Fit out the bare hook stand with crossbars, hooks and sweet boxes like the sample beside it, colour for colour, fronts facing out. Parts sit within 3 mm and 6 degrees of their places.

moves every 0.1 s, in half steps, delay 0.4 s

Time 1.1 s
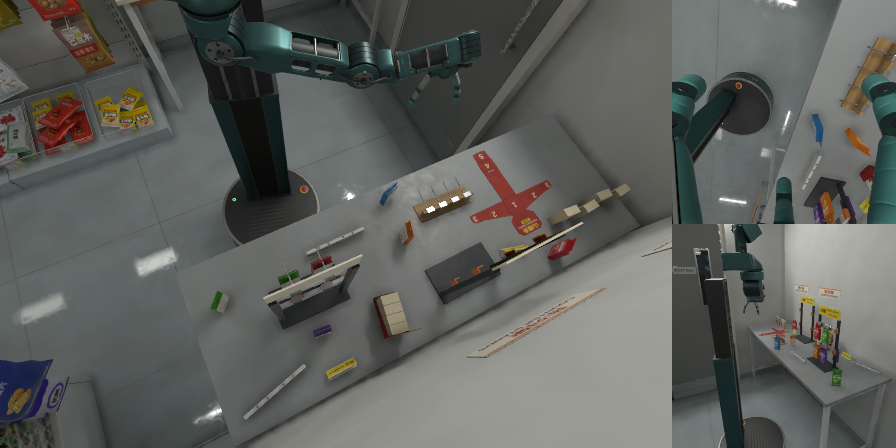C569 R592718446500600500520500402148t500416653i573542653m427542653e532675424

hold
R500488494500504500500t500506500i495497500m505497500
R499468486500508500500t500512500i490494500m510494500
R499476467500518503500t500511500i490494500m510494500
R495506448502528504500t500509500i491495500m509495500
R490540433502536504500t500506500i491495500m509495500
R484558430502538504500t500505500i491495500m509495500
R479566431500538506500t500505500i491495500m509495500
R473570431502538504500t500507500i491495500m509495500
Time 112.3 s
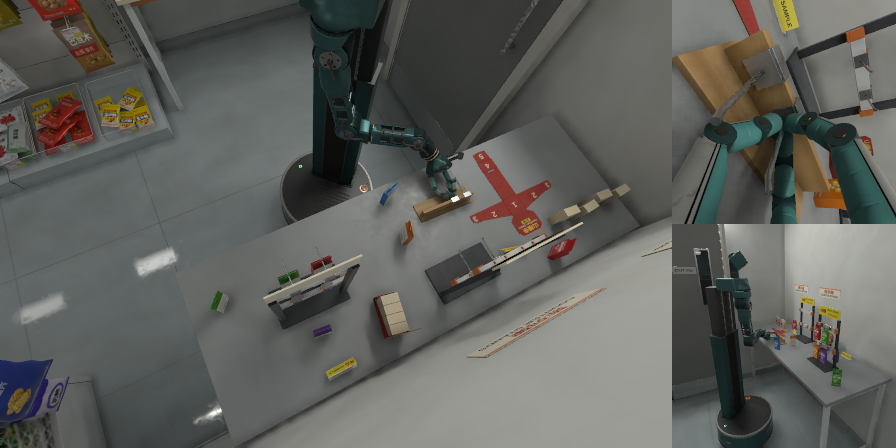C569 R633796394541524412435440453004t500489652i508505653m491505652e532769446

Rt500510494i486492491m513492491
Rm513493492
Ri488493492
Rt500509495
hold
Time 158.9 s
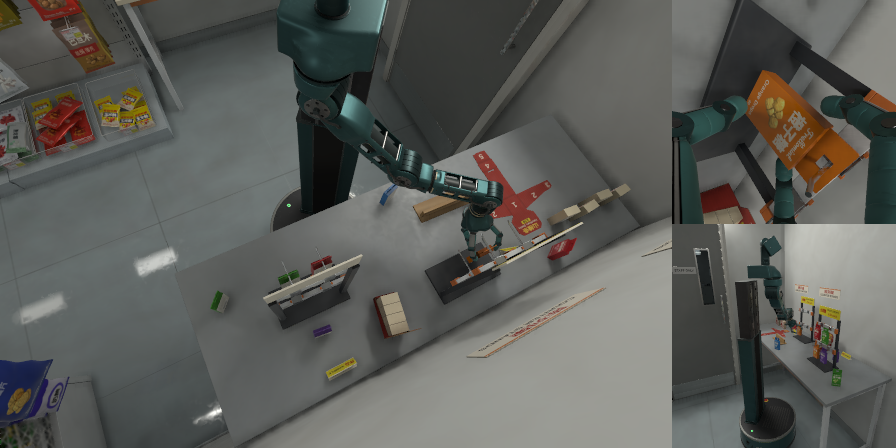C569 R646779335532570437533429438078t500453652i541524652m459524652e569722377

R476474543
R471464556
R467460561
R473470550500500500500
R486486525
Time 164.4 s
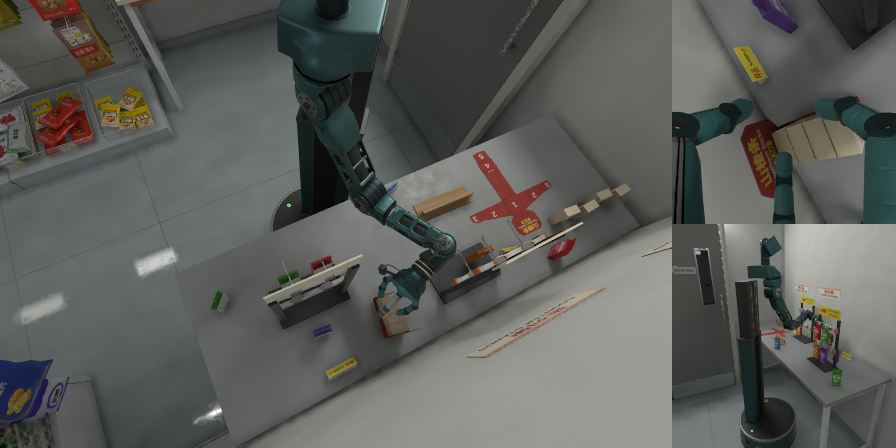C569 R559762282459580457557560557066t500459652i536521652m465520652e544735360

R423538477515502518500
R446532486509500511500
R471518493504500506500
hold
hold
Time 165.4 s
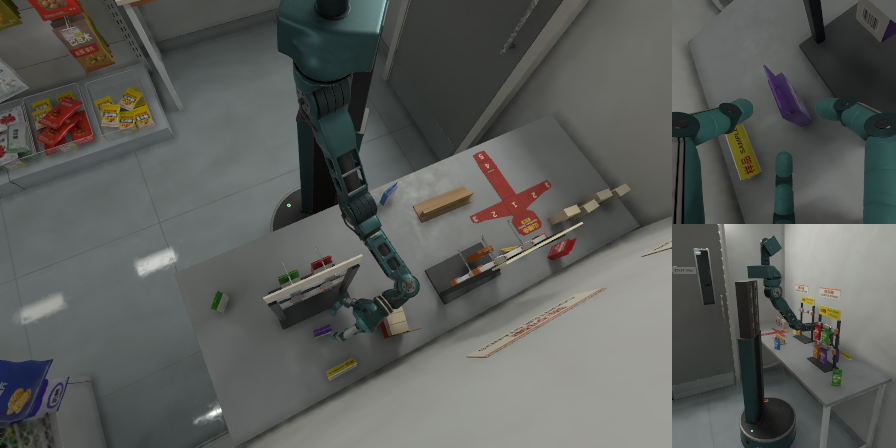C569 R526776270433570476540561568066t500459652i536521652m465520652e536733349

R458542482
R466534487
R476524490
R487514496
hold
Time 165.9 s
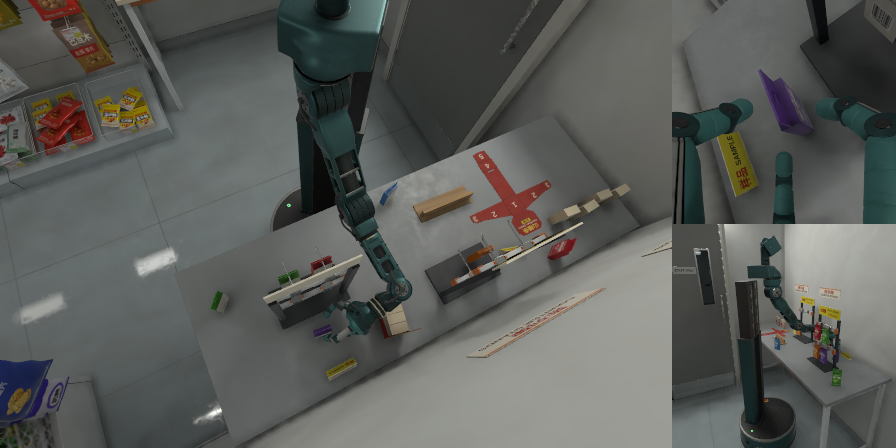C569 R521782268433570475540562568066t500459652i536521652m465520652e534733348

hold
hold
Rt500502500i498499500m502499500
Rt500508500i493496500m507496500
R503500499502500501500t500511500i490494500m510494500
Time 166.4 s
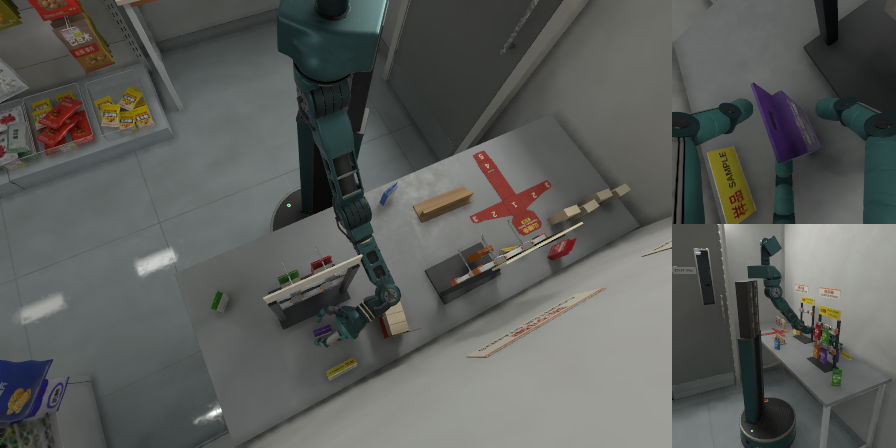C569 R515788266434571475540562568066t500459652i536521652m465520652e532732345

Rt500511500i490494500m510494500
Rt500511500i489494500m510494500
Rt500508500
Rt500503499i495497498m505497498
Rt500501500i498499500m502499500
hold
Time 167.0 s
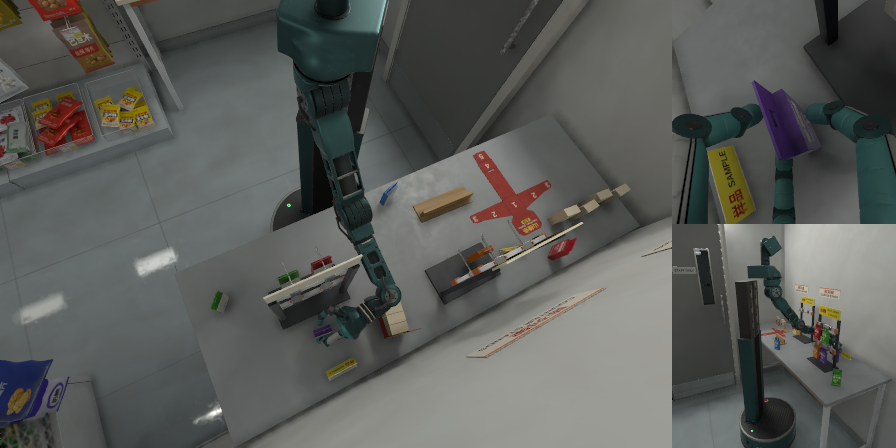C569 R516788265434571476540561568043t500470652i526515653m474515653e533731345

Rt500504499i495497498m504497498
R500498500t500507498i491495496m508495496
R500490500t500506498i491495496
R499482502
R499472502
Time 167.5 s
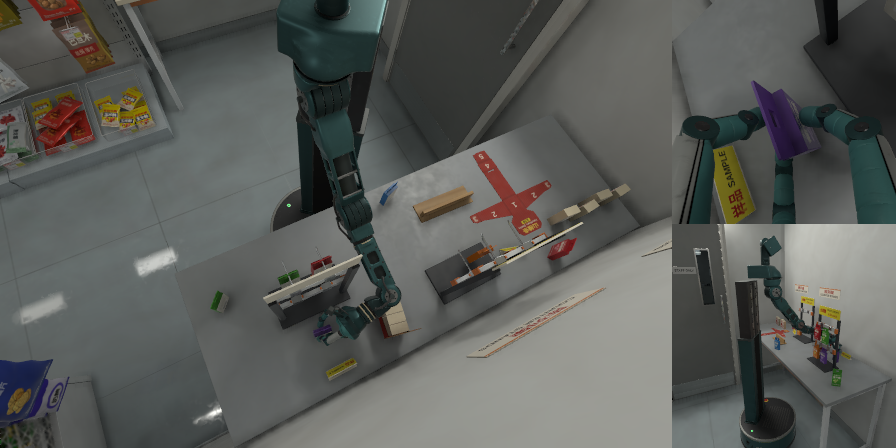C569 R516788265434571476540561568032t500476652i522513653m480512652e533731345

R499466502
R500474500
hold
hold
hold
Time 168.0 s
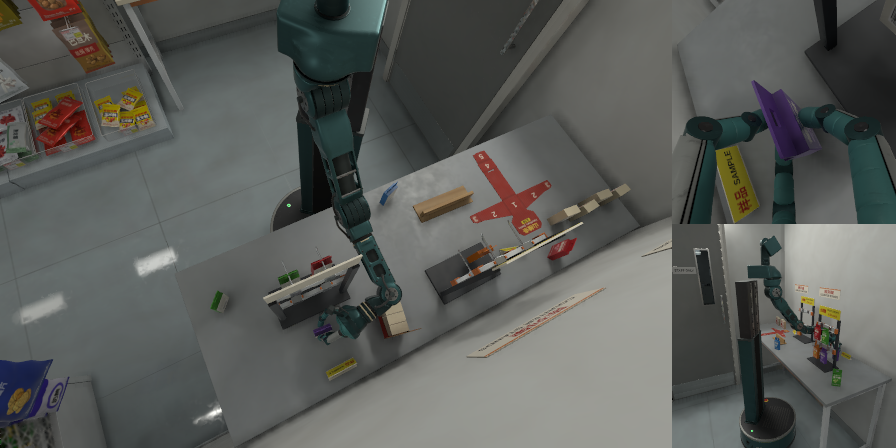C569 R516784266434571476540561568026t500479651i521512652m483510650e532733347

hold
hold
R501500498
hold
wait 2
R508474501502498501500
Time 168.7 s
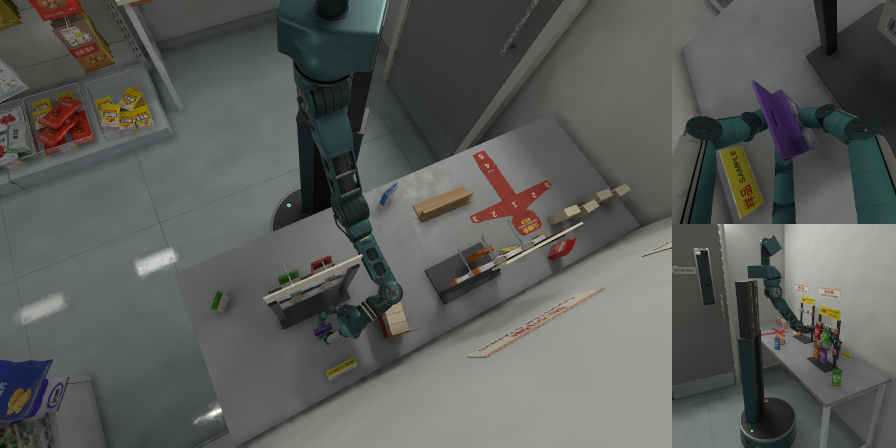C569 R515781266434571476540561568026t500479651i521512652m483510650e531734348

R522450505504494499500
R546432513509490497500
R566430524516484497500
R582436533518478497500
R588446541520476498500
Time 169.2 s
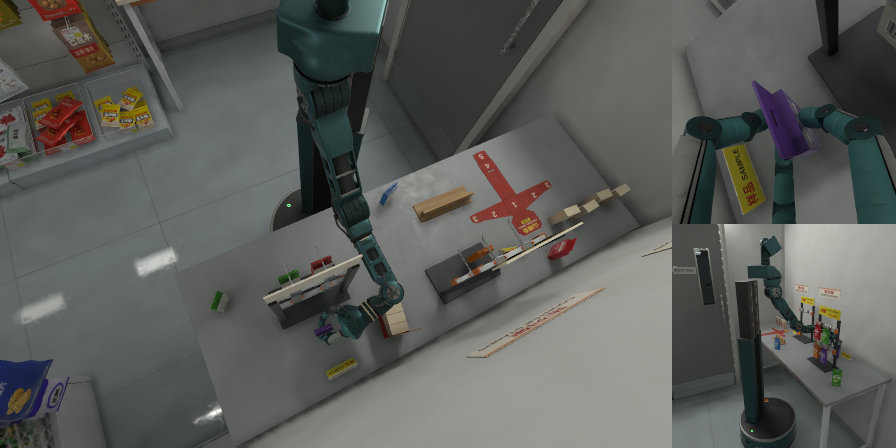C569 R517778265434571476539561569026t500479651i521512652m483510650e531734348

R589452550519476500500
R584456557518478502500
R576464569518482504500
R569470579513486504500
R562480588506494506500
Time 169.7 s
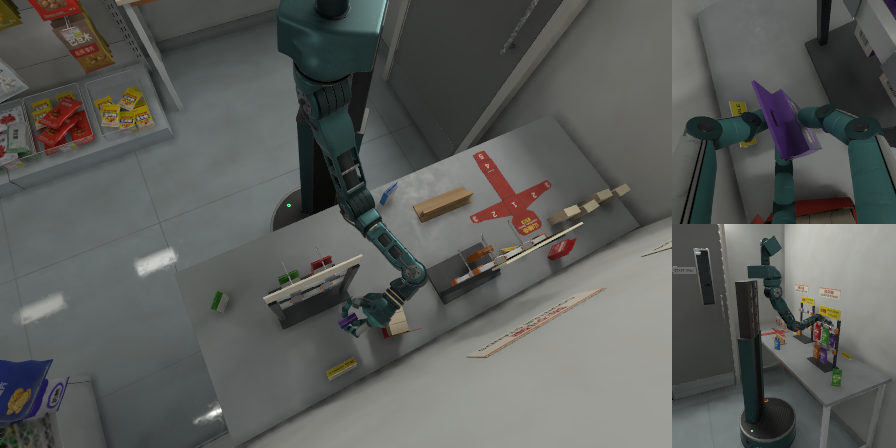C569 R536763273440576475528549583026t500479651i521512652m483510650e535736354

R558492593502500507500
R561510591494502506500
R564526586486498504500
R568542575481492500500
R571552565480484496500
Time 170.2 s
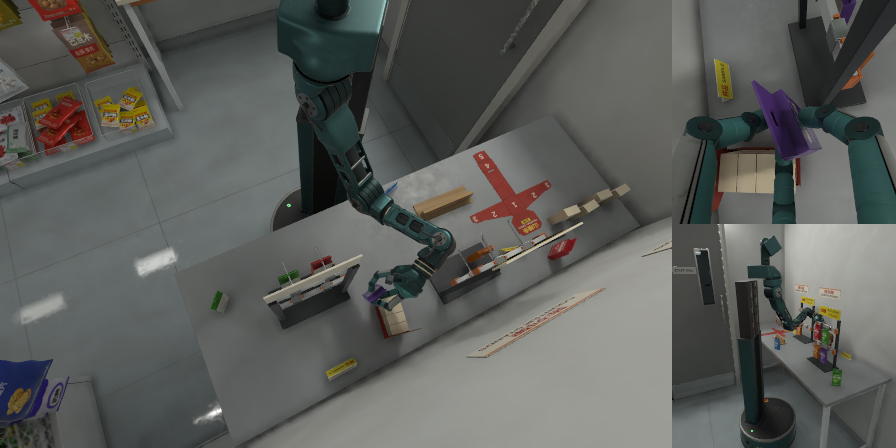C569 R554755292440576476515541590026t500479651i521512652m483510650e542737362

R571562559483478494500
R568568556483474494500
R561576551485472493500
R554580547490472492500
R537570535494478492500
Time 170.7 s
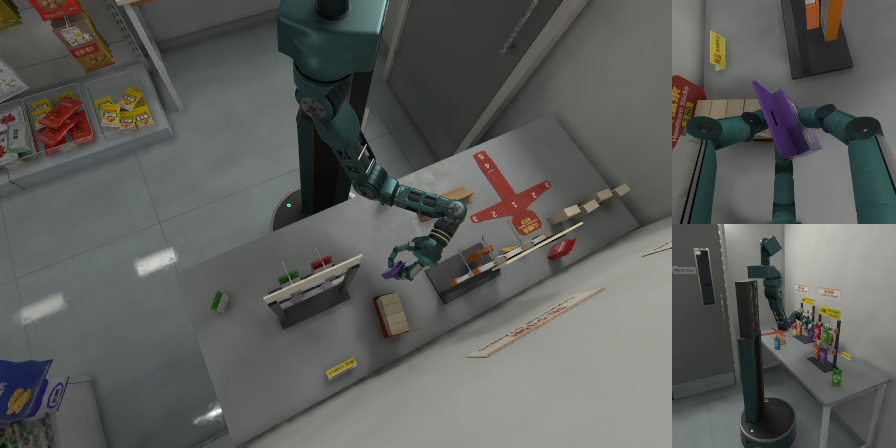C569 R572764312442571461508553584026t500479651i521512652m483510650e546739374

R520554521497488495500
R506532508
hold
R500500500
hold
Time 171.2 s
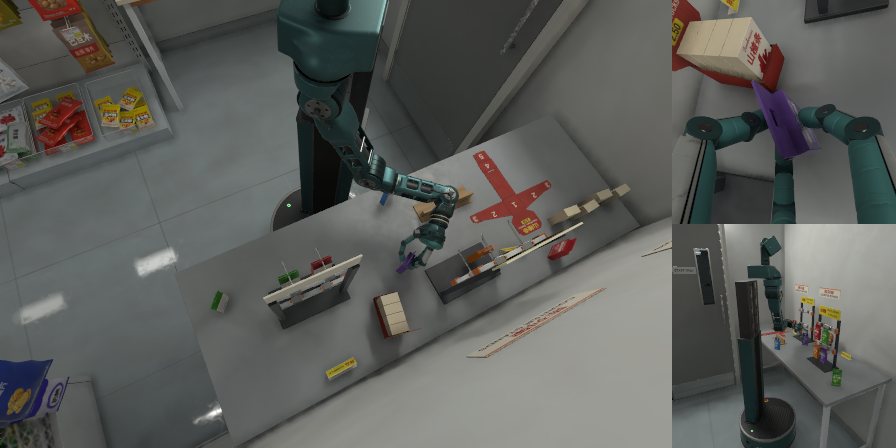C569 R586782323456569442493562578026t500479651i521512652m483510650e546740384

hold
R500500500
R500504500
R500512500
R500516500
R500514500
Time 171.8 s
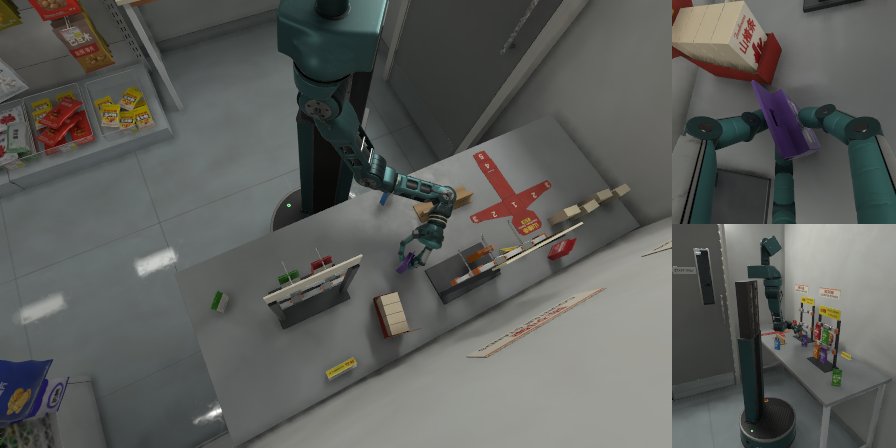C569 R586785324457569442493562579026t500479651i521512652m483510650e547740384

R500508500501498498500
R500504500
hold
hold
Rt500501499i493496497m503498499
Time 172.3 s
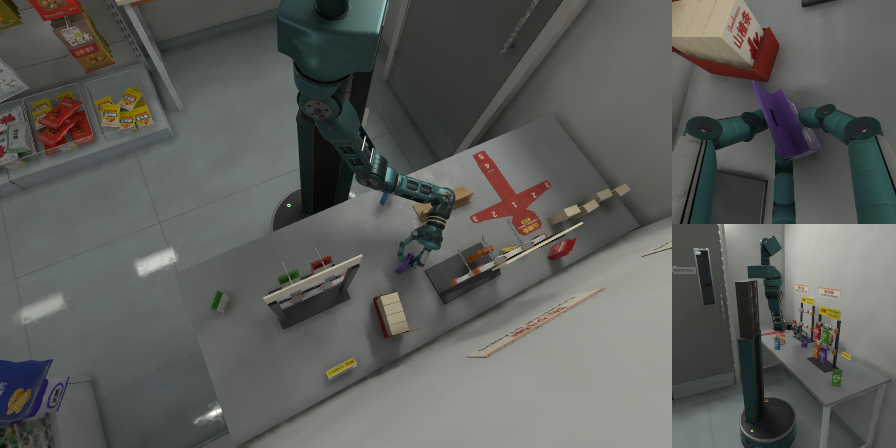C569 R586788324457569442493562579026t500479651i521512652m483510650e548739384

Rt500494500i500500499m495503501
Rt500486501i509505500m487507502
Rt500484501i511506500m485509502
Rt500489501i511506500m487507501
Ri506503501
Rm497501500
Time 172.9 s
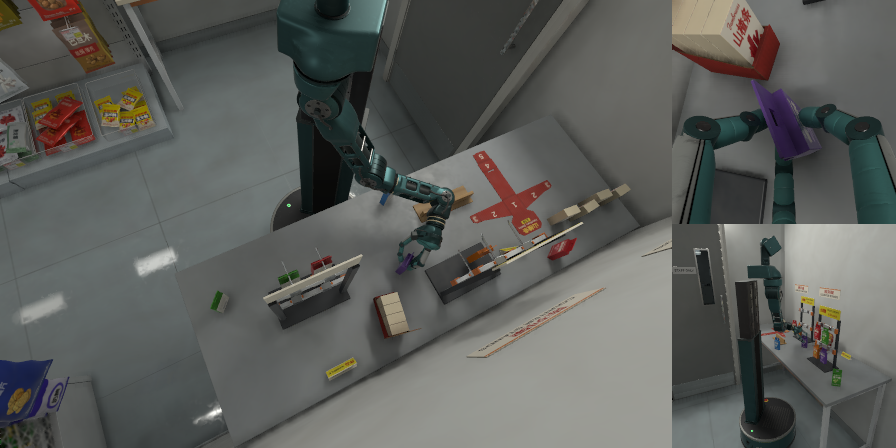C569 R586788324458570442493561579030t500476651i522513652m482511651e547740384

hold
R503496503
R508488509
R513478519
R520468528
R524462531
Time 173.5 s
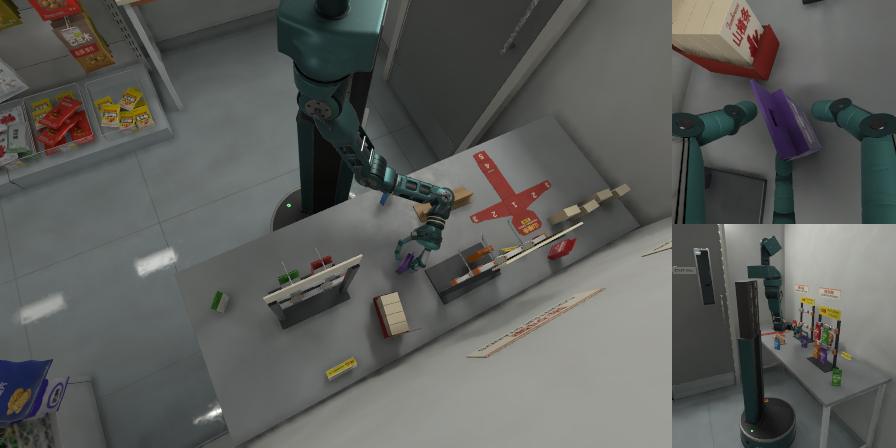C569 R586788324458570442493561579058t500463652i533519653m467519652e547740384

R522462530
R514474521
R507488511
hold
hold
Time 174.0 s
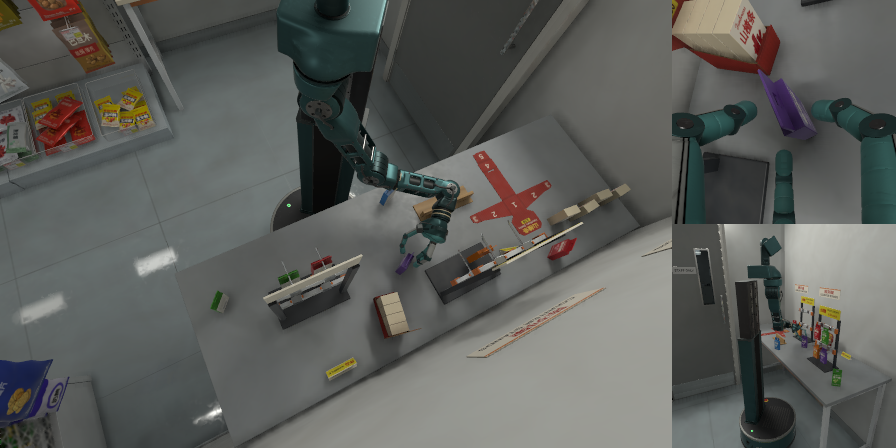C569 R590782329458570442493561579058t500463652i533519653m467519652e549739386

R504488506502498494500t500497500i502501499m498501500
R507480511504496487500t500491500i507504499m493504500
R500482506509492478500t500486500i512507499m488507500
R487488496511488472500t500489500i510506500m490506500
R474488489512486468500
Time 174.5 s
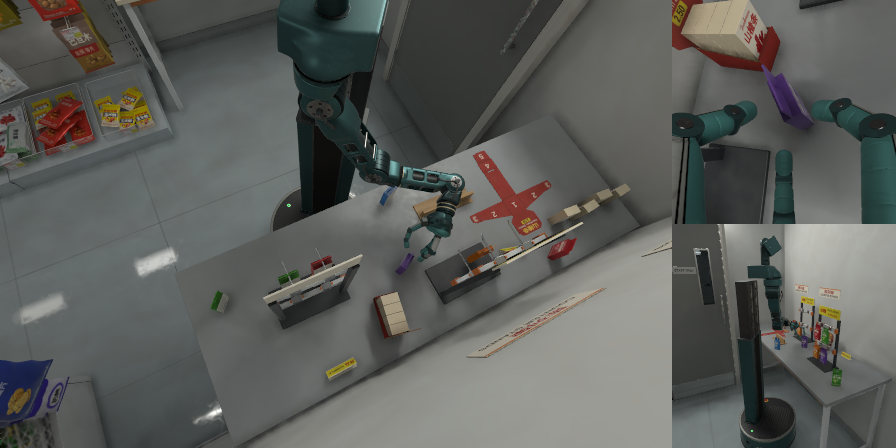C569 R592779332458570442493561579058t500463652i533519653m467519652e550738387

R468484488511488468500
R465478491512488468500
R466472495514488469500
R466472500518490470500
R468474502520490471500
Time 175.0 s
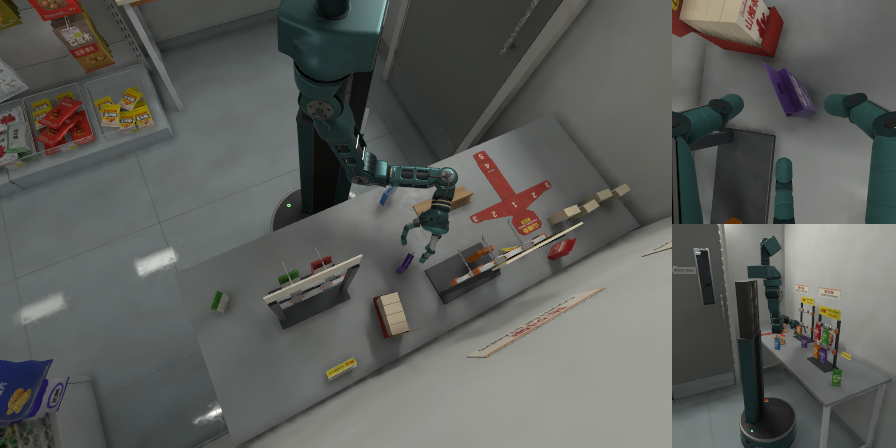C569 R591775332478581445498556583084t500449652i544525652m456525652e538744388

R466482501520490471500
R465494499518490470500
R463506498512492468500
R461516498507494466500
R460522500505498464500
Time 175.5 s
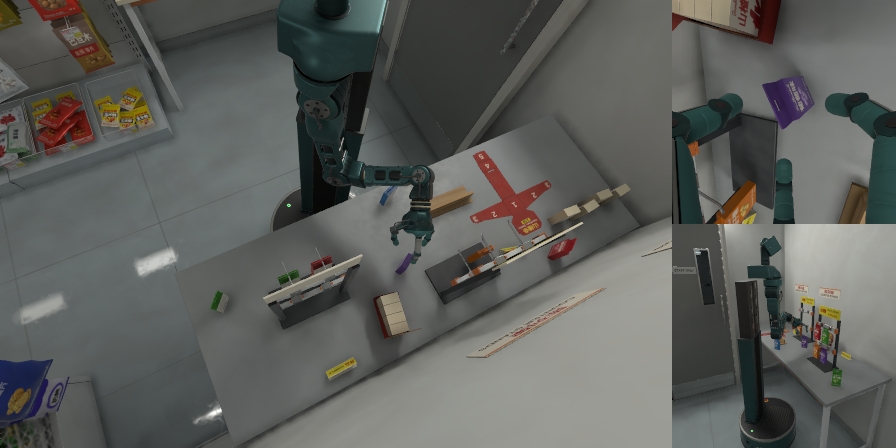C569 R583769331506590457503543590086t500449652i544526652m456526652e521749389

R466526501503500465500
R479528501501500471500
R491530501501500479500
R500520500501500490500
hold
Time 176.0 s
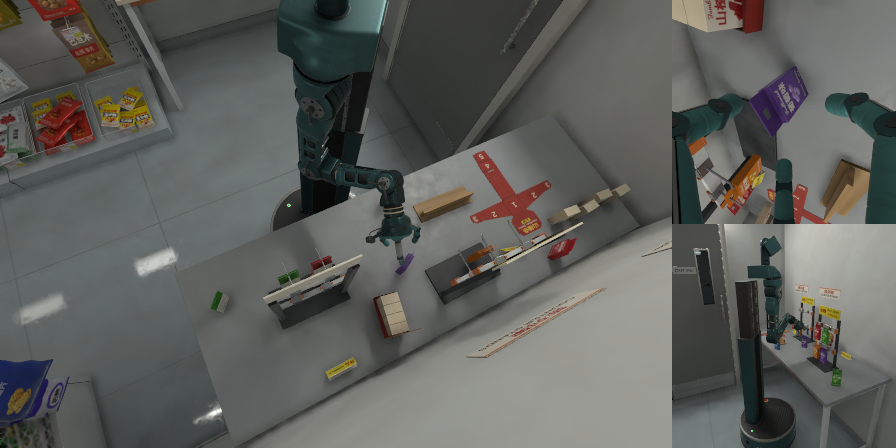C569 R575771331535588468508531595086t500449652i544526652m456526652e501750396

hold
hold
R511520491
R523540482
R530552478
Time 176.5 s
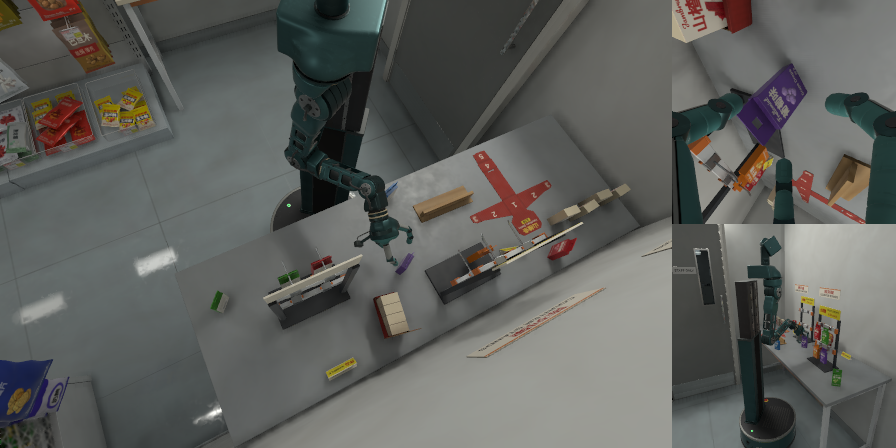C569 R572776332549582469513529595086t500449652i544526652m456526652e493748402

R530550480
R524542485
R516530489499502502500
R508514494
R503504499
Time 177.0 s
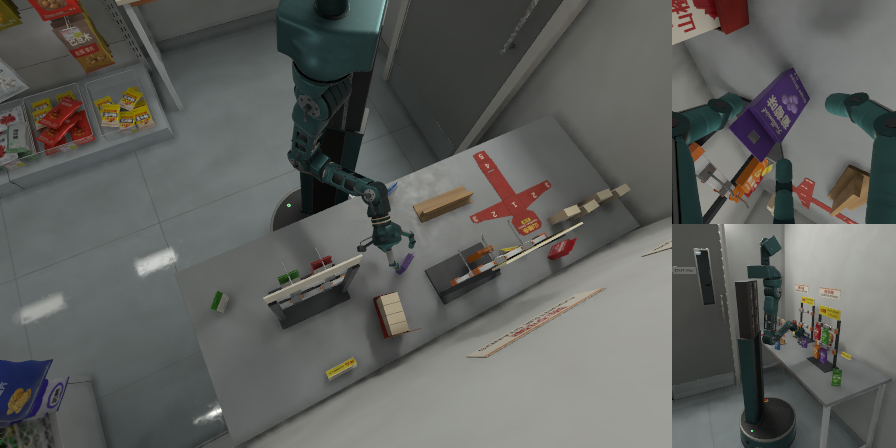C569 R576783329548582469513529595086t500449652i544526652m456526652e496749400

R500500500
hold
Rt500503500i498499500m502499500
Rt500509500i493496500m507496500
Rt500512500i490494500m510494500
Rt500512500i490494500m510494500
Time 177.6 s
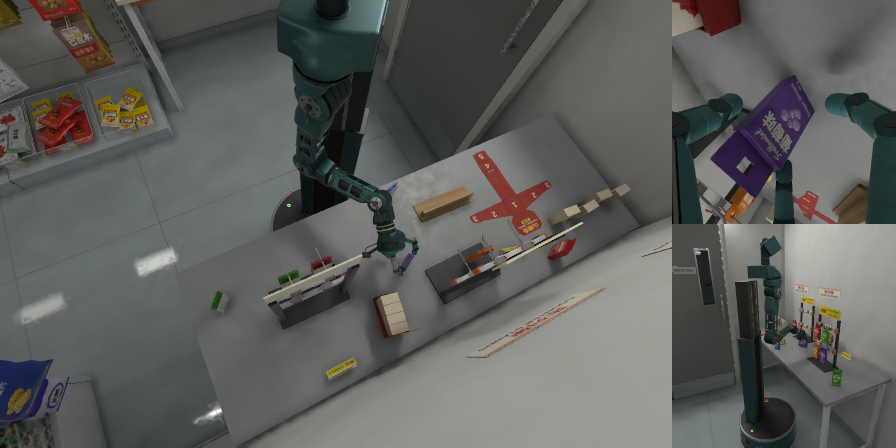C569 R580789326547582468513529595086t500449652i544526652m456526652e500749398

Rt500501500i498499500m502499500
Rt500504499i495497499m506497499
Rt500506498i493496498m509495498
hold
Rt500508499i494496499m509495498
hold
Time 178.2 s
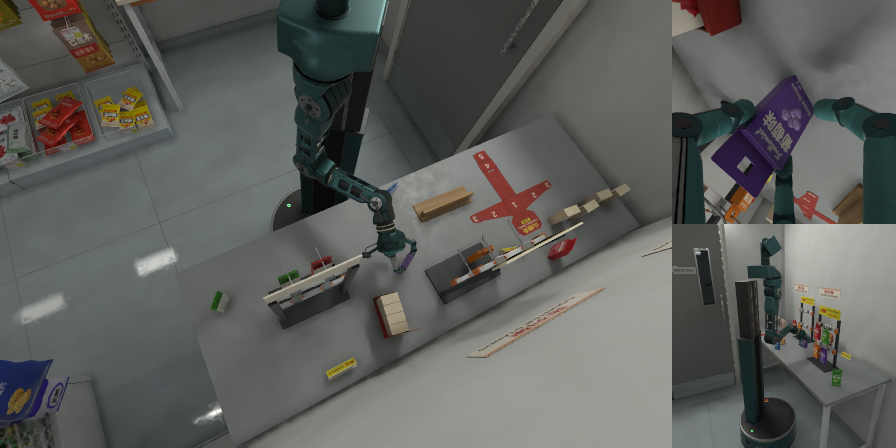C569 R580789326547582468513529595065t500459653i535520652m464521652e500749398

hold
R500490500
R500478500
R500456500
R504438501
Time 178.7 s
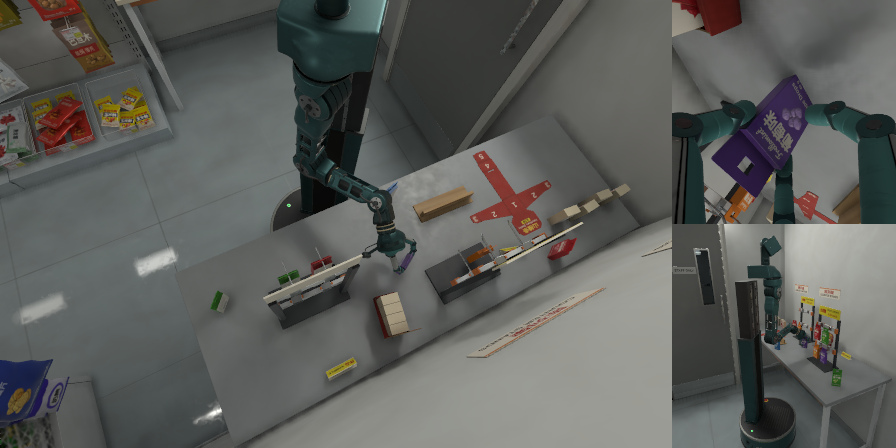C569 R580789326548582468513529595055t500462652i527515651m466520652e500749398

R523432506502508501500
R548442514504520501500
R576476525500530500500
R596508535497536501500
R602520550497538501500
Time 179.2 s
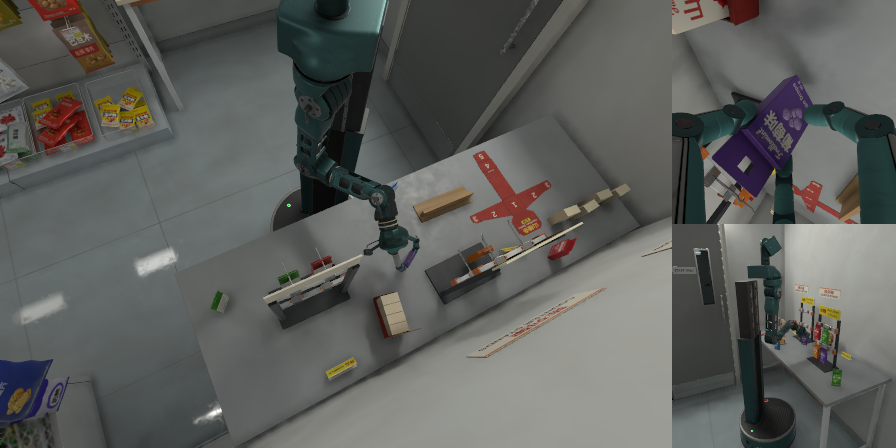C569 R580779327547582468514529595055t500462652i526515651m466520652e500750397

R598512559500538500500
R589504556502538501500
R579498543501536498500
R561494507501526498500
R542496476500512500500
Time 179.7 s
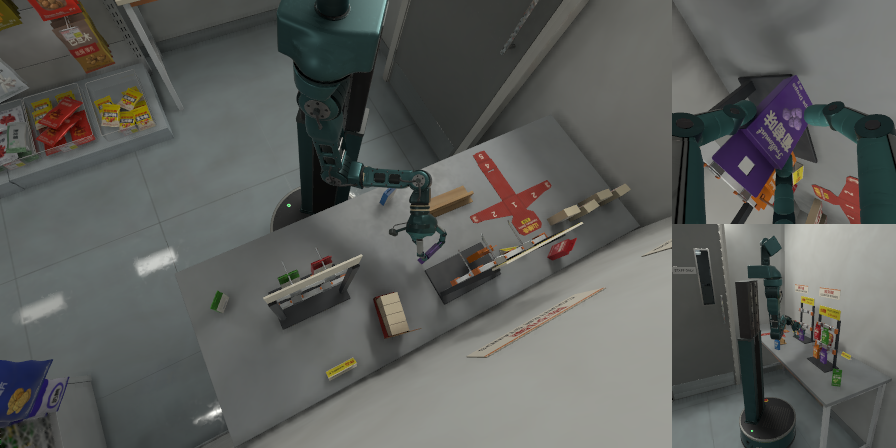C569 R601777335536582456540529587055t500462652i526515651m466520652e521749389

R520498471
hold
hold
hold
hold
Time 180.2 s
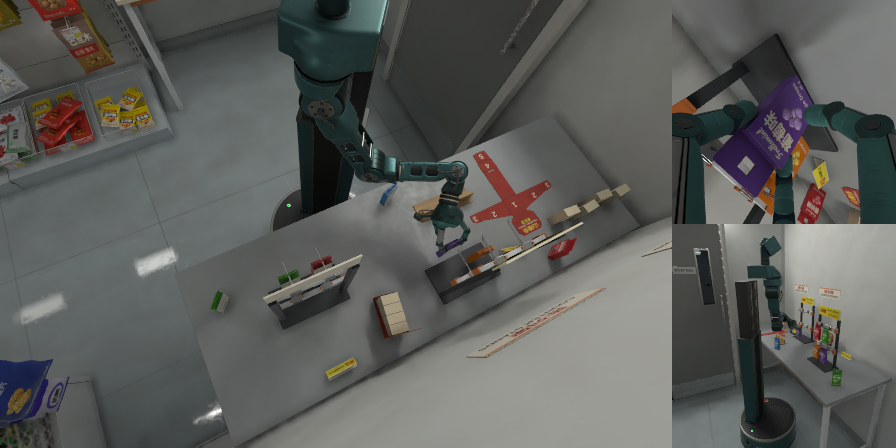C569 R618776338525582448559530575055t500462652i526515651m466520652e547740389

hold
hold
R500500500
R499500502
hold
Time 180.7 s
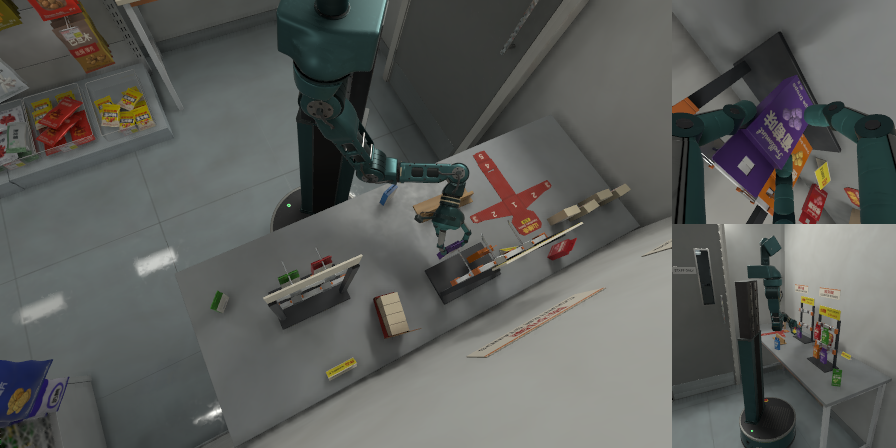C569 R618776338526582449558529576055t500462652i526515651m466520652e548740388

hold
hold
R503498490
R506496483
R509496480499500502500
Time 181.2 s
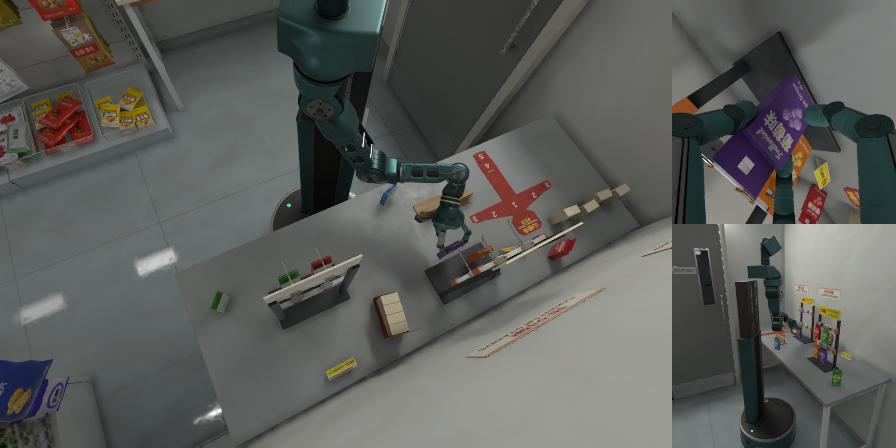C569 R618776338526582449558529576055t500462652i526515651m466520652e548740388

R510500482
R512504477
R514508471
R517506468
R516506470
R516504471
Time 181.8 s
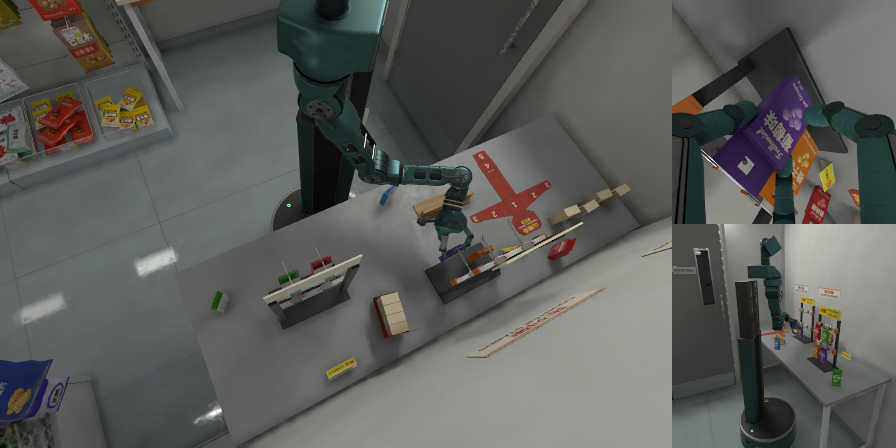C569 R619776334525582448558530576055t500462652i526515651m466520652e550739386

R512504475
R507504484
R502506494
hold
hold
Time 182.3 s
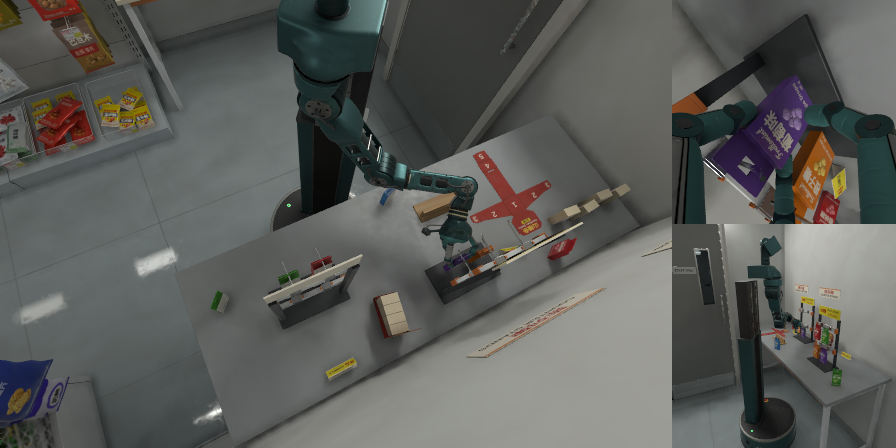C569 R623778327525582449558530576055t500462652i526515651m466520652e554735383

R500500500
hold
Rt500505499m507497499
Rt500502500m502499500
Rt500499500m499500500
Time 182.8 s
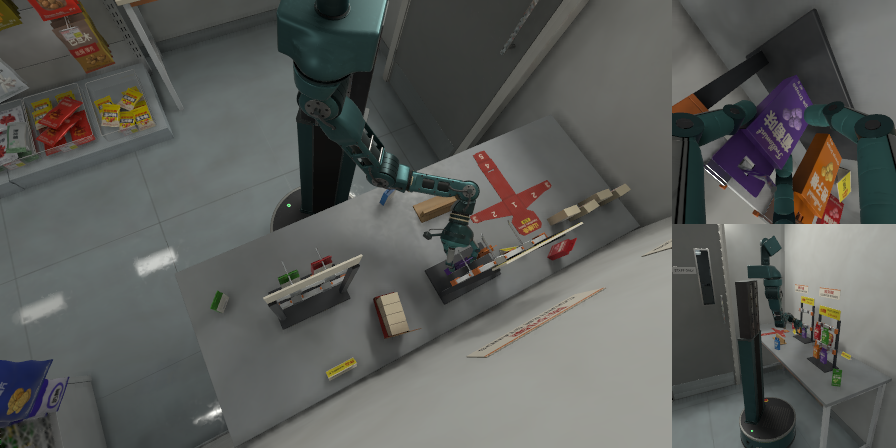C569 R624779325525582448558530576055t500462652i526515651m466520652e556734382

Rt500499500i501501500m499501500
Rt500498500i502501500m499501500
Rt500498500i503502500m498501500
Rt500494500i508504501m495503500
Rt500492500i512507502m493504500
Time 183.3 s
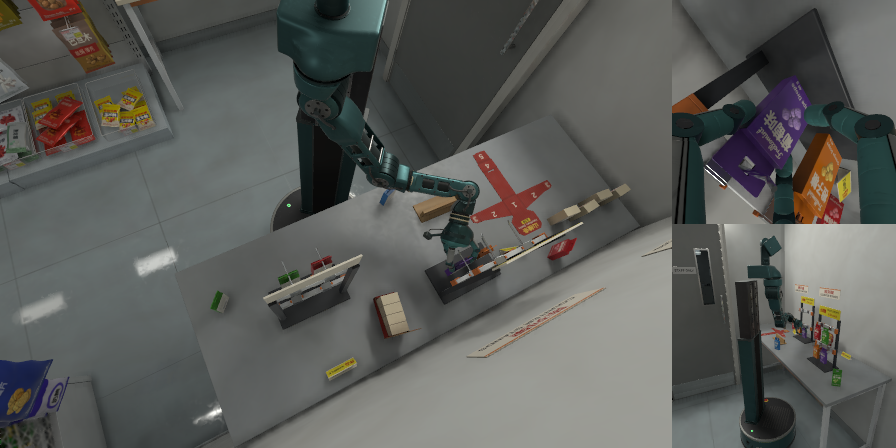C569 R624779324525582448558530576056t500461653i526515651m465520653e556734382

Rt500495500m495503500
Ri507504501m499501500
R499498502i504502500
R495494509
R490486518
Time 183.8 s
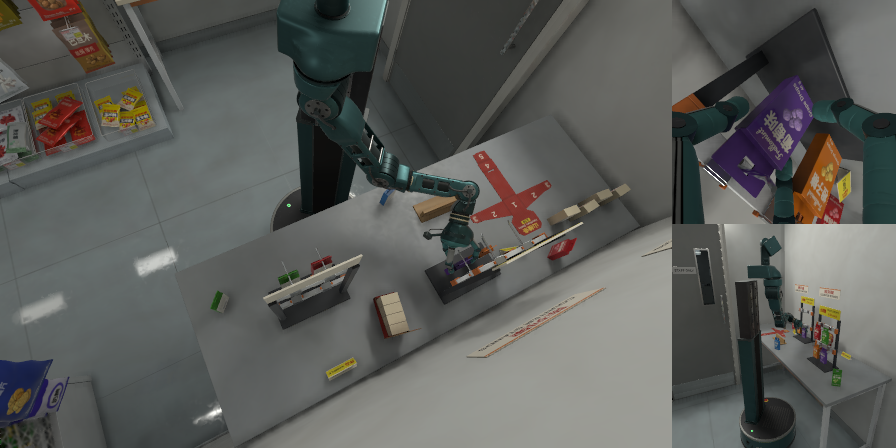C569 R624779324525582448558530576073t500454653i535520652m459524653e556734382

R483474532
R477464545
R474458555
R474458553
R482472534
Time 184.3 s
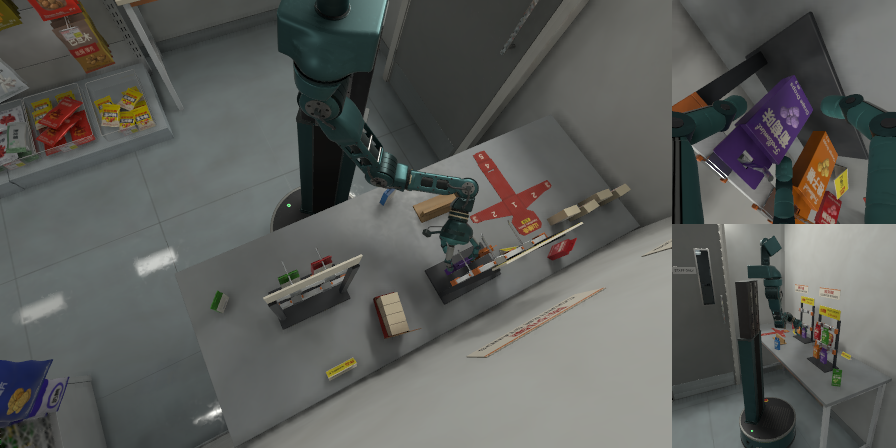C569 R623777327525582448558530576078t500453653i541524652m459524653e554735383

hold
hold
R501502498
hold
hold
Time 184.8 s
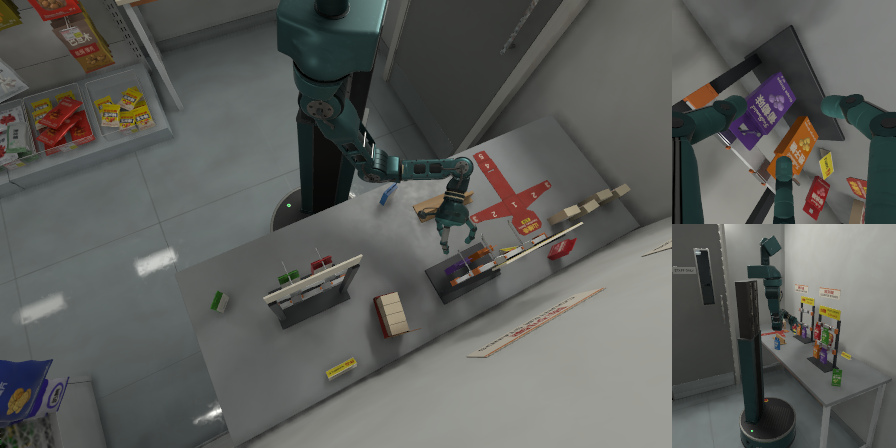C569 R618768338525582448558530576078t500453653i541524652m459524653e549739388

R484490518t500496500i504502500m497502500
R467476531499502502500
R453448516497504501500
R449422490497504503500
R445410467499504504500
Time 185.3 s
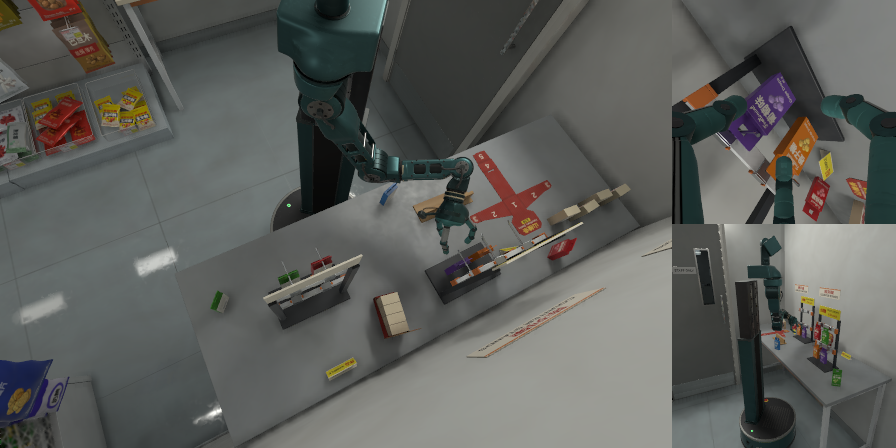C569 R617768338525582448558530576078t500453653i541524652m459524653e549739388

R447412455499504504500
R447414451497504501500
R447412451496504501500
R445412455494500498500
R444412459493498496500
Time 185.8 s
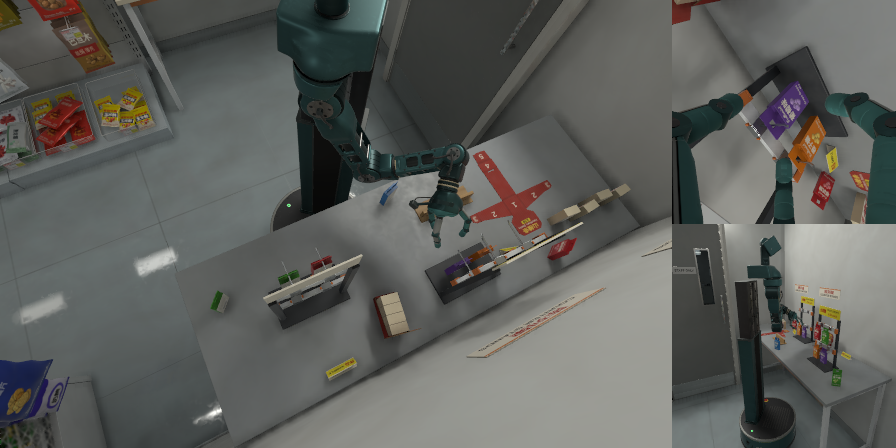C569 R605751338522582447559532574085t500449653i544526652m456525653e545741388

R443412460492498493500
R445410461490498492500
R445410461490498492500
R447414464491500495500
R455428471493502496500
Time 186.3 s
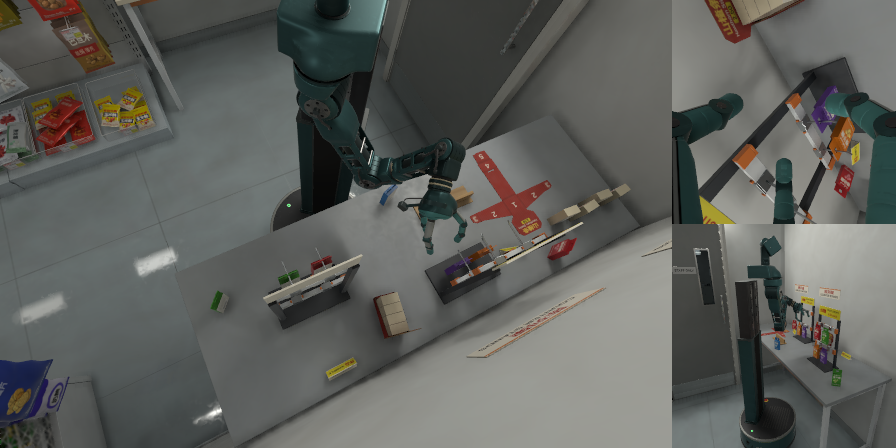C569 R591729326524579444560533572085t500449653i544526652m456525653e547740383

R467448479495504496500
R482472490
R493490496
hold
R500500500
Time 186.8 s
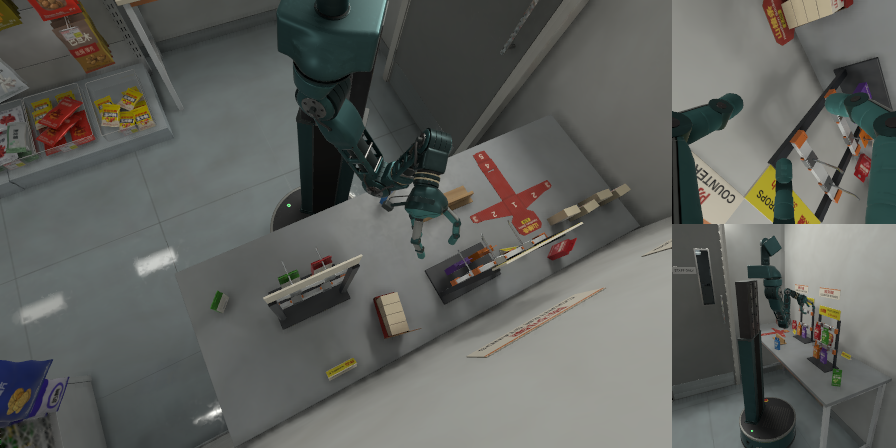C569 R578708317528574438562535570085t500449653i544526652m456525653e553735374

hold
B498500505
B495500514
B492500525
R502500505 B489500535
B485499545
R503500503500498500500 B482499554
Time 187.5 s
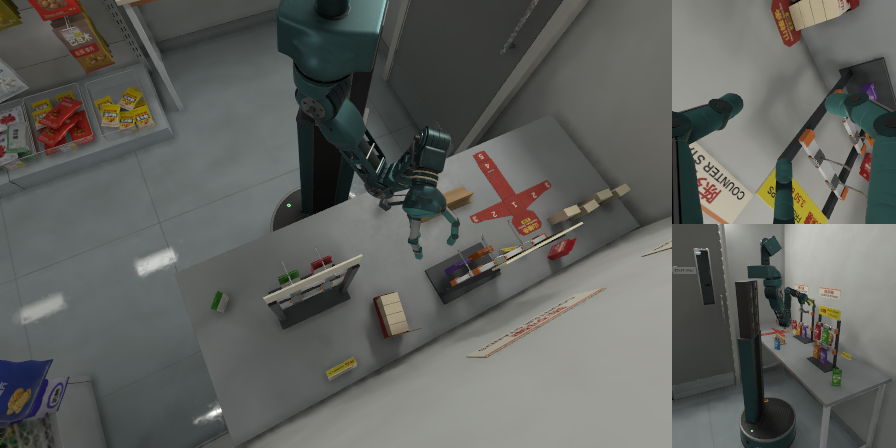C569 R577705316528573438563535570085t500449653i544526652m456525653e555733372

B479499561
B477499567
B475498574
B473498580
B472498583
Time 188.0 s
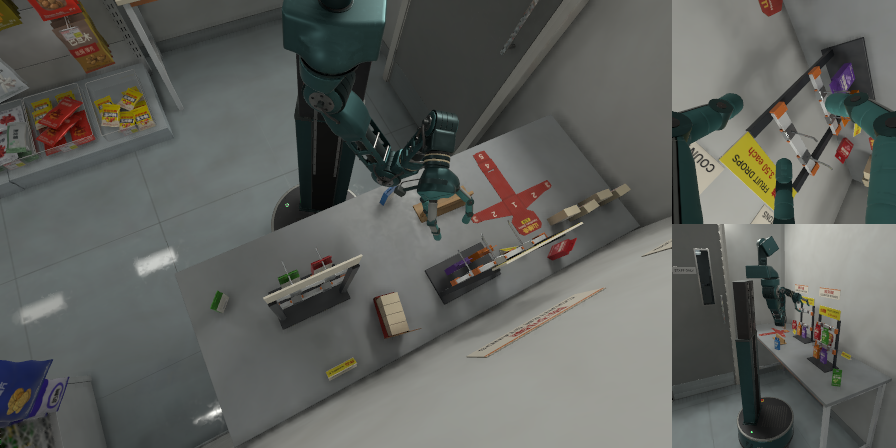C569 R590705332536573442552535578085t500449653i544526652m456525653e560733384

B471498584
R499498502 B471497587
B470497587
B471497584
B472498579
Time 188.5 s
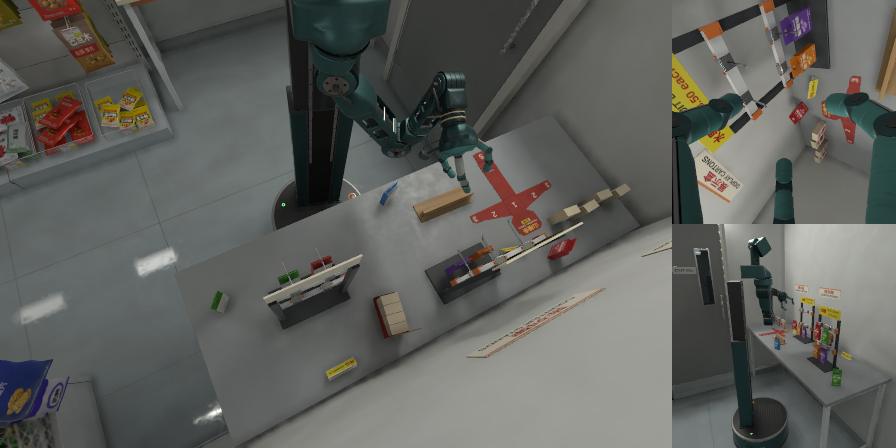C569 R609705368550573454530535589085t500449653i544526652m456525653e567733411

B474498577
B475498572
B477498567
B480498558
R499500498 B483499550
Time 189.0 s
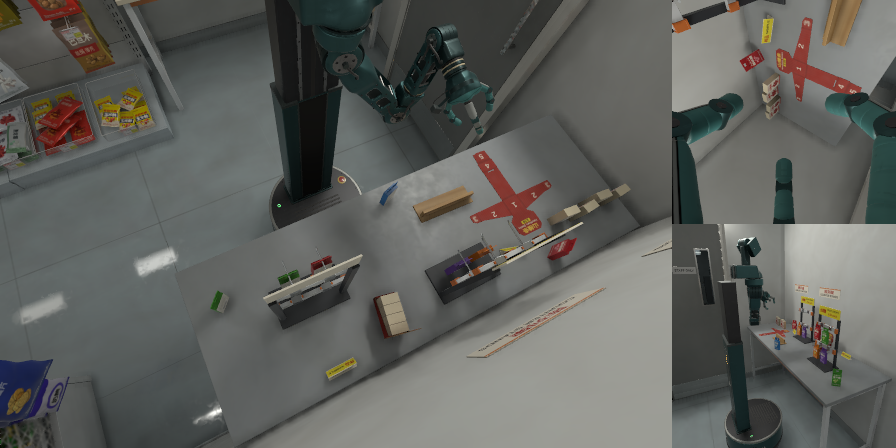C569 R619705415562573471502535594085t500449653i544526652m456525653e566733443

B486499540
B489499532
R501500496 B492499523
B496499513
R501500496 B502499504
